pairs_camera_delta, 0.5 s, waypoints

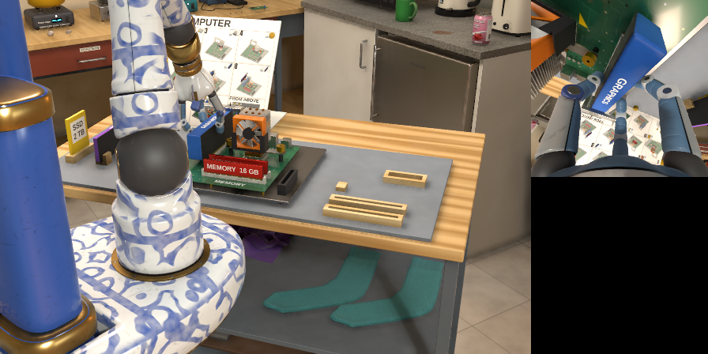R -137 -120 1518, 16 72 68, -92 -14 36, 46, tips 0 -34 154, 24 15 150, -24 17 151. Base. Camera 638, -2 -90 -43

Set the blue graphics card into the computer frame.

position x=+18 y=-17 z=-13 rotation rx=-17.4 ry=-5.7 rz=+6.3 grip=+23 thumb thumb_x=+0 thumb_y=-5 thumb_z=-6 index index_x=+18 index_y=+8 index_z=-5 middle middle_x=-11 middle_y=+3 middle_z=-3
